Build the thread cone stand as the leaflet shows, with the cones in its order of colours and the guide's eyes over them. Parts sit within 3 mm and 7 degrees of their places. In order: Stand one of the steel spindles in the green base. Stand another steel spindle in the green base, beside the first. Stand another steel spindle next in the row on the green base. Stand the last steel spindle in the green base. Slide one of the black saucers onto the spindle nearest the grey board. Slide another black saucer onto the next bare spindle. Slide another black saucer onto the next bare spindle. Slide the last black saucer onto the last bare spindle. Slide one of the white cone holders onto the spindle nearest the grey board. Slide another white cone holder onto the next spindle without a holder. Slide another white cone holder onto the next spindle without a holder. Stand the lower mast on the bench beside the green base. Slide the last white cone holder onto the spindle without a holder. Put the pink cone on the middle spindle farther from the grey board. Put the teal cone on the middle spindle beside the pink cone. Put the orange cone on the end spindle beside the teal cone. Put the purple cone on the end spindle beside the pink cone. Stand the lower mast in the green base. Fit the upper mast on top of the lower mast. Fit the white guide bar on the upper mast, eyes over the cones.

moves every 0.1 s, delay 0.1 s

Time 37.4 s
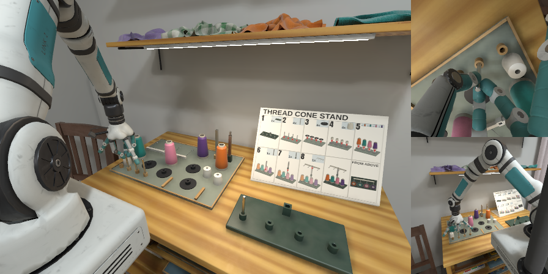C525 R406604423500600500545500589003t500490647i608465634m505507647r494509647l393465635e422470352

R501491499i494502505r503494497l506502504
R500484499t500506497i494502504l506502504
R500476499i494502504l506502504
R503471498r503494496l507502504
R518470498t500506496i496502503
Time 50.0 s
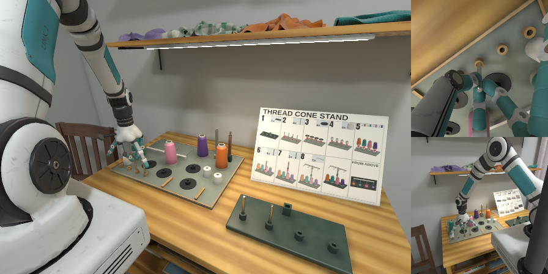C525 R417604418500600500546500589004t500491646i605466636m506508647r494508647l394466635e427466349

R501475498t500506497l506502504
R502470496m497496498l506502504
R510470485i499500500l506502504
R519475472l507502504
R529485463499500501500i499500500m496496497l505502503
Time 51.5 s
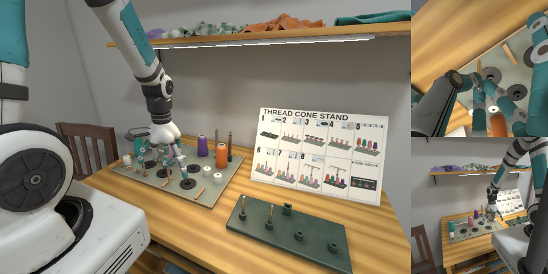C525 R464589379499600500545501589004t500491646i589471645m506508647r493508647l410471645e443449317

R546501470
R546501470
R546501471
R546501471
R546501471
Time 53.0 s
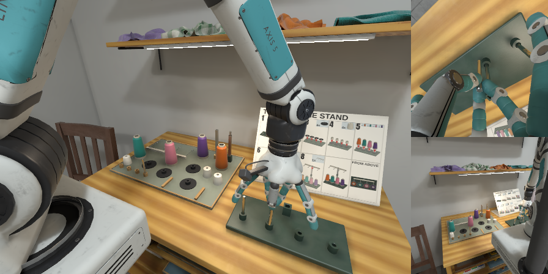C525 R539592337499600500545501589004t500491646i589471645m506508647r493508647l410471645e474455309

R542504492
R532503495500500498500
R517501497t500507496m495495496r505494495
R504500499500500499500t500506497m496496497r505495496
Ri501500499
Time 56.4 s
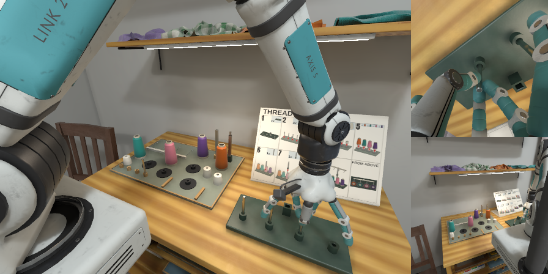C525 R556602334503600500545499589007t500490647i590470644m507510647r492510648l410471644e488464310

R500492499t500495500i501500499m503504500r497504500l499500499
R499488499t500492500i511497494m505506500r496506499l489497494
R499481499t500490500i513496492m506508500r495507499l487496493
R496475501i516495490m504506500l484495490
R484473509t500496500i510497493
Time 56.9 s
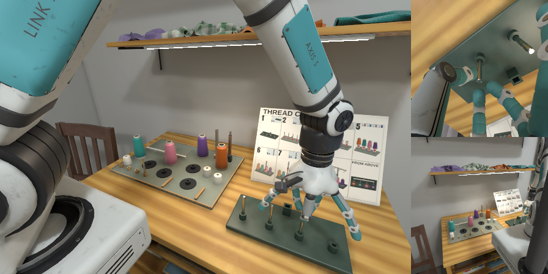C525 R556595334503600500545499589024t500480647i600467638m512516647r488516647l399468639e486462309

R470476517i507498495r499502500l491497493
R459485524i506498495l494498495
R454495528500500501500
R452499529l498499498
R452500529
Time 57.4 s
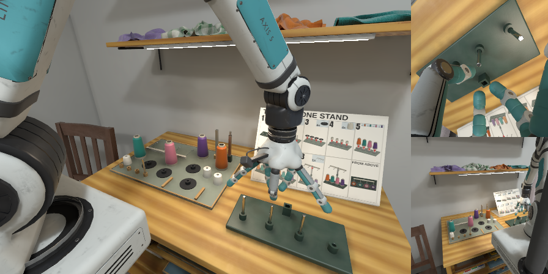C525 R537587345503600500545499589029t500478647i611464630m513518647r487518647l388464630e472455310

R451500529i501500499
R451500529
R452500528
R453501528
R453502529
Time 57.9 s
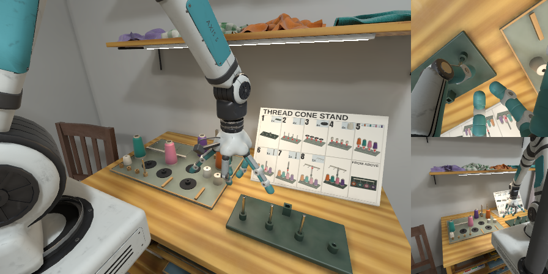C525 R511588361503600499545499589029t500478647i612464629m513518647r487518647l387463629e460451313

R452502529501500502500
R452501529
R452501529
R452502528
R453502528
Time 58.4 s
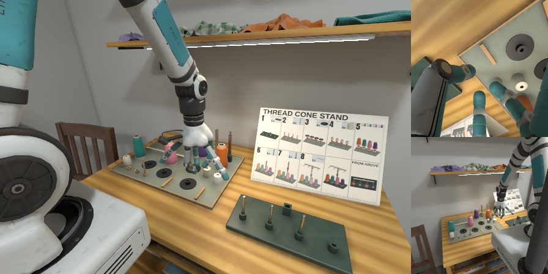C525 R485589377502600500545499589029t500478647i613464629m513518647r487518647l387463629e452450318

R453501529
R453501529
R453501529
R453502529
R453501530
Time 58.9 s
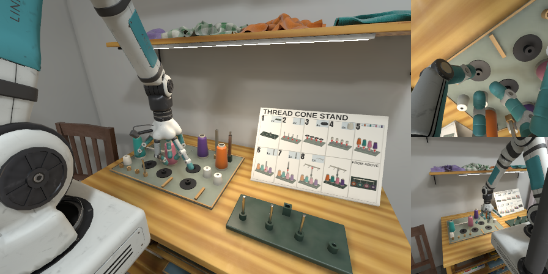C525 R459590393502600500545499589029t500478647i613464629m513518647r487518647l387463629e444452325

R453501529500500502500
R453501529
R454501528
R461501523
R471501517
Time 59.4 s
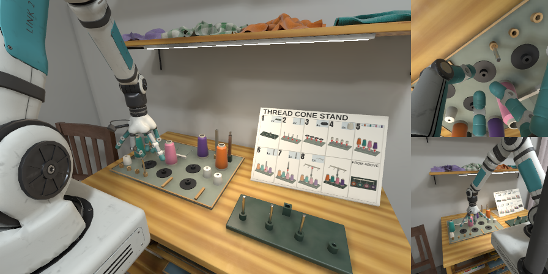C525 R434591408501600499545500589029t500478647i613464629m513518647r487518647l387463629e436456335

R484500509
hold
hold
hold
hold
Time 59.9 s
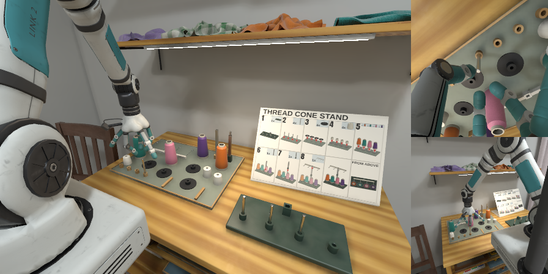C525 R428591412501600500545500589029t500478647i613464629m513518647r487518647l387463629e433458339

hold
R501499498
R502499498
hold
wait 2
R501507499t500504500m498497500r502497500
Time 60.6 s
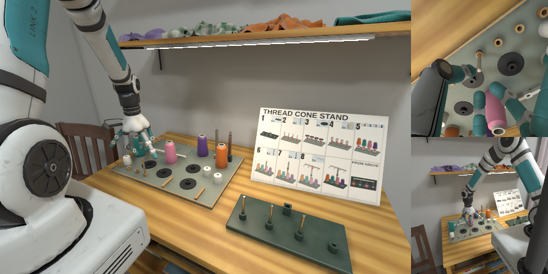C525 R428592412500600500545500589029t500478647i613464629m513518647r487518647l387463629e433458338

R501516499t500505500m497496500r503496500
R501523499t500505500m497496500r503496500
R501523499t500505500m497495500r503496500
R501519499t500505500m497495500r503496500
R500512499t500506500m497495500r503496500
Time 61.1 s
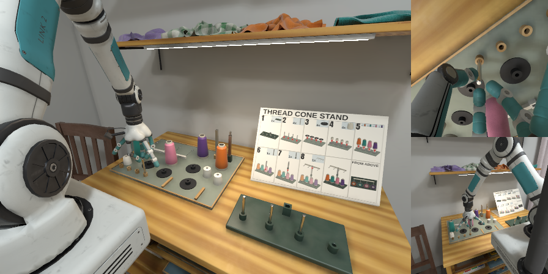C525 R429602412500600499545500589017t500485647i613464629m510513647r490514647l387463629e433462344

R500505498t500506500m496495500r503495500
R500501498t500506500m496495500r504495500
Rt500506499m496495499r504495499
Rt500502499m496496500r502498499
Rt500505496i498500502m497496496r503496496l502501502
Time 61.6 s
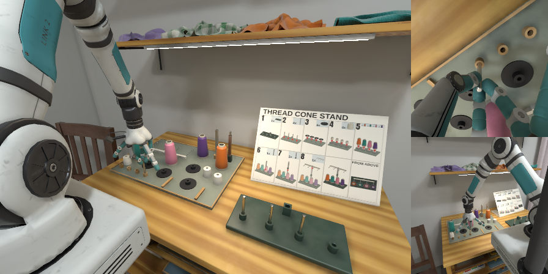C525 R429604412500600500545500589005t500491648i613464629m506508648r493509648l387463629e432463346

Rt500509494i496501504m495494494r505494495l506502505
Ri494502505
Rt500507496i494502505m496495496l506502505
R501498499t500506497i494502505r504495497l506502505
R501492499i494502505l506502505
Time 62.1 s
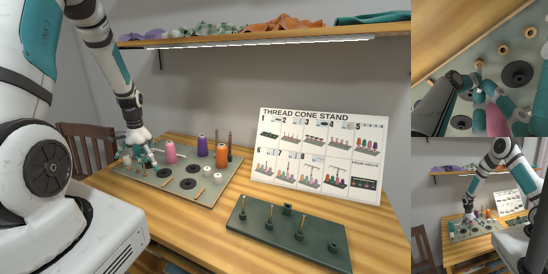C525 R429604412500600500545500589004t500492647i606465634m506508647r493509647l394466635e432463346

R500484499i494502504l506502504
R500476499i494502504l506502504
R503470497i494502504l506502504
R516471490i493502504l506502504
R530476482
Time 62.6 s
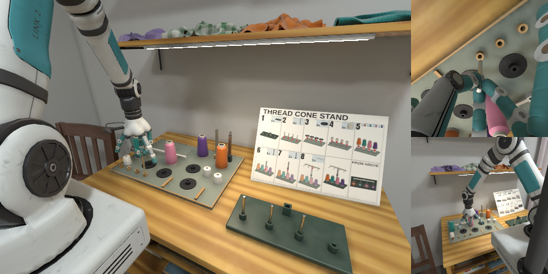C525 R430593411500600500545500589004t500491647i598468641m506508647r493509647l403469641e433459340

R542486477
R547494474i496501502l501500500
R548499473
R548500473t500507496m495495496r504494496l501500500
R549501472t500508495i498501501r505493495l503501501
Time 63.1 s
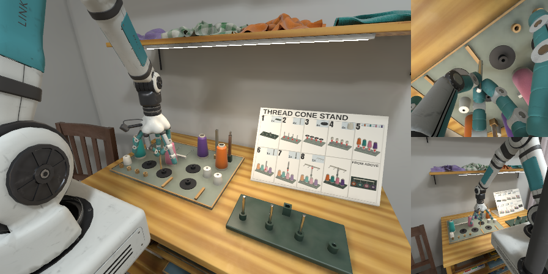C525 R453589399500600500545500589004t500491647i591470644m506508647r493509647l407470643e441453329

R549501472500500499500t500509495m494494496r505492495
R548500473l503501501
R548500473m494494495
R549501473
R549501472500500499500
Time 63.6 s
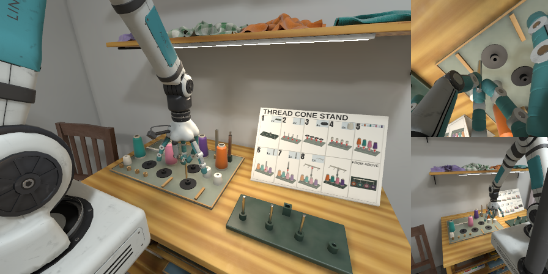C525 R479589385500600500545500589003t500492647i590471645m506508647r493509647l411471645e449451323

R548501472
R548501473
R549501473
R549502473
R548501473
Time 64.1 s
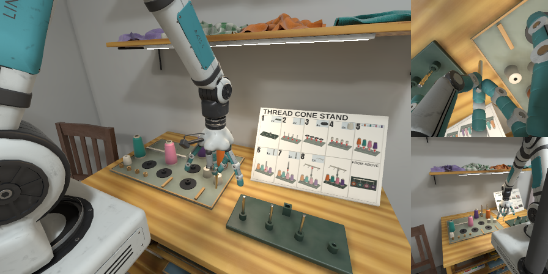C525 R505590371500600500545500589003t500492647i590471645m506508647r493509647l411471645e459452319

R548501473
R548501473500500499500
R548500473
R548500473
R548500472
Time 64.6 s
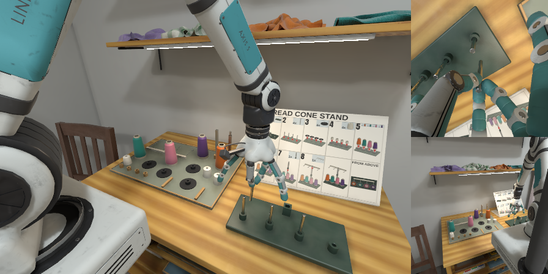C525 R531591357500600501545499589003t500492647i590471645m506508647r493509647l411471645e471455316

R547500471
R546501471
R545502469
R543502467
R541503464
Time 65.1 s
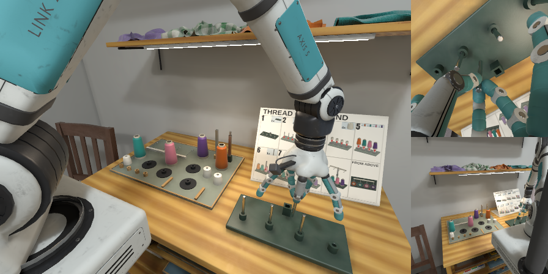C525 R557592341500600501545499589003t500492647i590471645m506508647r493509647l411471645e484462312

R538504464
R531504469499500500500
R523503476
R512501486i499500500m495495497r506493495
hold
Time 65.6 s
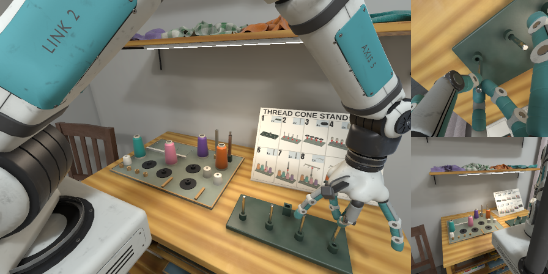C525 R574595325500600500545500589003t500492647i590471645m506508647r493509647l411471645e495469306

hold
hold
Rm494494495
hold
R498498500
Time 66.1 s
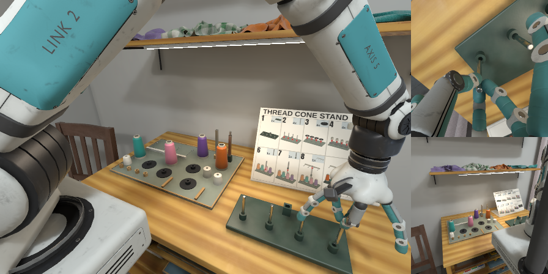C525 R574595325500600500545500589003t500492647i589471645m506508647r493509647l411471645e496469306

hold
R498499500
R498499500
hold
hold
R498500499500500499500
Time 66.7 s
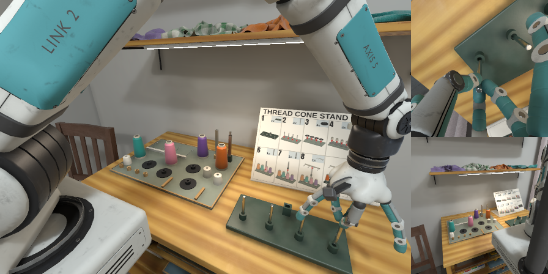C525 R574595325500600500545500589003t500492647i589471645m506508647r493509647l411471645e495469306

R497502499500500497500
R496503499500500497500
R497504499
R499505499
R499505500
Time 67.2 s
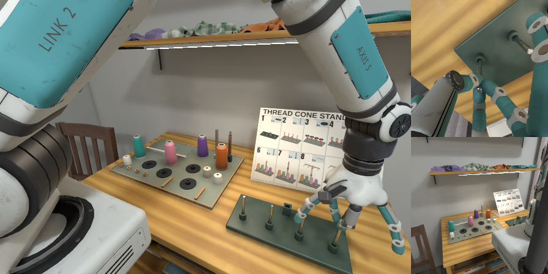C525 R573596325503600500545499589003t500492647i589471645m506508647r493509647l411471645e495469306

R499505500
R499504499
R499504499
R499504500
R499505500
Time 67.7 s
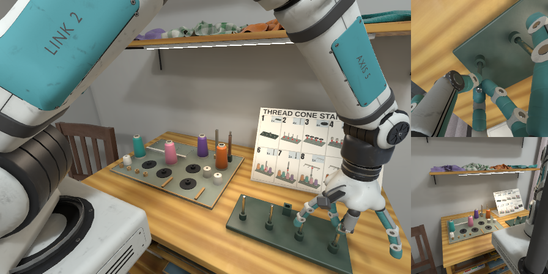C525 R573599325503600500545499589003t500492647i589471645m506508647r493509647l411471645e496470306

R499505499
hold
hold
hold
R499499500t500505497m497497498r503496497
R499500500t500501500m500499500r500499500
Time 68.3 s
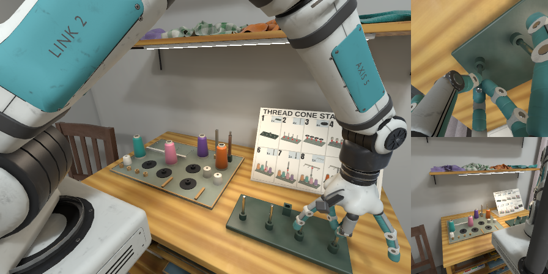C525 R573602325503600500545499589003t500492647i589471645m506508647r493509647l411471645e497471307

Rt500499500m500501500r500501500
R499498499m500501500r500501500
Rt500499499m500501499r500501499
R499496499m501501499r499501499
R499492500t500495500i502500499m503504500r497503500l498500499
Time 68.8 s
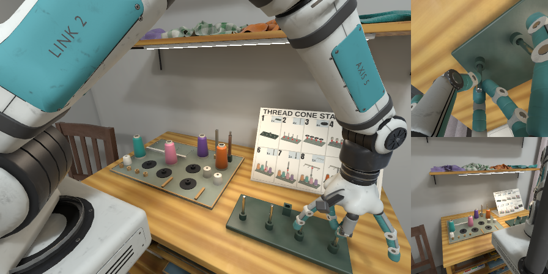C525 R573602325503600500545499589007t500490647i589471645m507509647r492511647l411471645e497471307

R499487500t500492500i511496494m504506500r496506500l489496494
R498481500i513496492r497504500l487496492
R497476501i516495490r499502500l484495490
R487476512i514496490l487496491
R476480523i510497492l490497492
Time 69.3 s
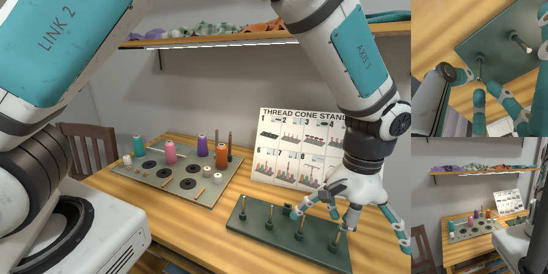C525 R573594325503600500545499589021t500482646i602467638m511514647r489515647l398467637e493467306

R473487526i506498495l494498495
R477493522
R486498513
hold
hold
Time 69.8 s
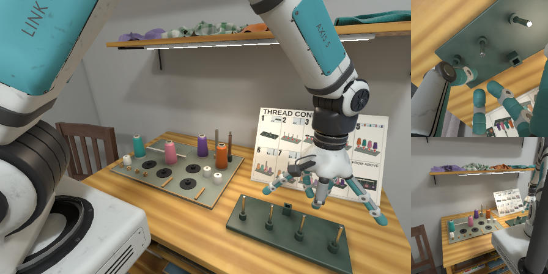C525 R562588336503600499545499589021t500482647i612464629m511515647r489515647l387463629e485462309

hold
hold
hold
Rt500496502i499500501m502503501r498503501l501500501
Rt500479506i493502506m512517506r488517506l507502506
Rt500456506i483505512m527537506r473537506l517505512
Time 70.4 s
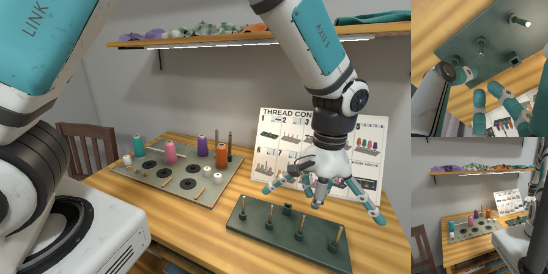C525 R562588336503600500545499589026t500479648i612464630m512517647r488517647l388464630e485462309

Rt500443500i477507515m535549500r465549500l523508515
Rt500451494i480507511m530542494r470542494l520507511
Rt500471493i488504506m518525493r482525493l512504506
hold
hold
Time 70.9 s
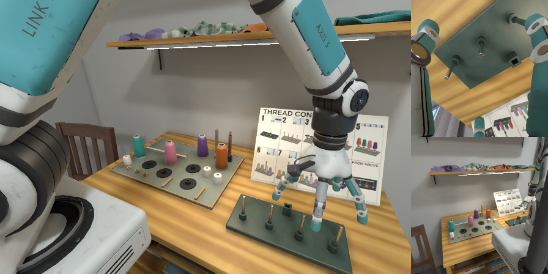C525 R562588336503600500545499589158t500412647i587472646m551571648r449571648l413472646e485462309

hold
hold
R488499506t500509500i496501500m498497499r502497499l504501500
R475500514t500512500i493502500m496495499r504495499l507502500
R462501522t500511500i491503500m495493500r505493500l509503500
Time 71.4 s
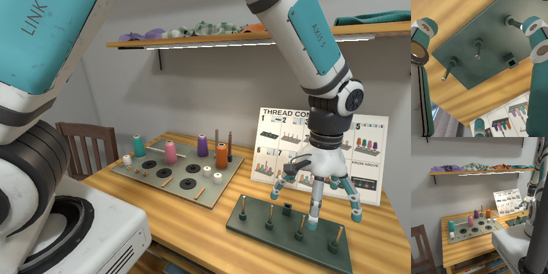C525 R559588338503600500545499589156t500416647i583473647m551570647r449570647l417473647e484461310

R455501527t500508500i490503500m495492500r505492500l510503500
R452502528t500506500i490503500m494492500r506492500l510503500
R452502528501500501500t500504500i490503500m494491500r507491500l510503500
R452502528t500504500i490504500m494491500r507491500l510503500
R452502529t500505500i489504500m493491500r507491500l511504500
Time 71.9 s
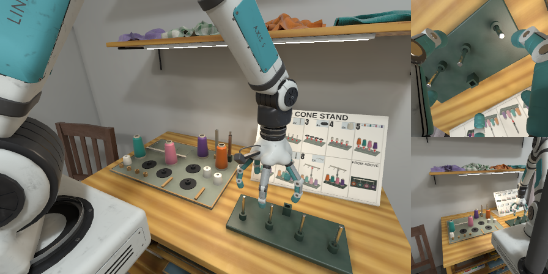C525 R535590353503600500545499589128t500428647i568478647m542558647r458558647l432478647e473456314

R452502528t500506500i489504500m493491500r506491500l511504500
R453502528t500507500i489503500m493491500r506491500l511504500
R453502528t500508500i489503500m493491500r507491500l511503500
R453502528t500508500i489504500m493490500r507490500l511503500
R453502528t500508500i489504500m493490500r507490500l511504500
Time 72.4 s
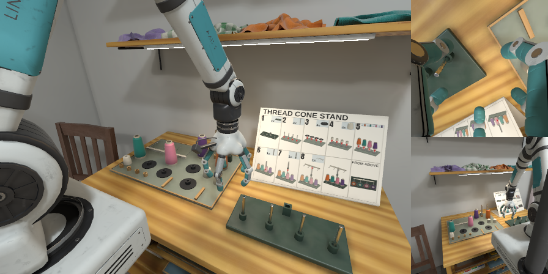C525 R509591368503600500545499589098t500438647i551483647m532544647r468544647l448483647e462453318

R453502529t500508500i489504500m493490500r507490500l511504500
R453502528t500509500i489504500m493491500r507491500l511504500
R453502528501500502500t500510500i489504500m493491500r507491500l511504500
R453502528t500511500i489503500m493491500r507491500l511504500
R454503529t500511500i495501500m497495500r503495500l505502500
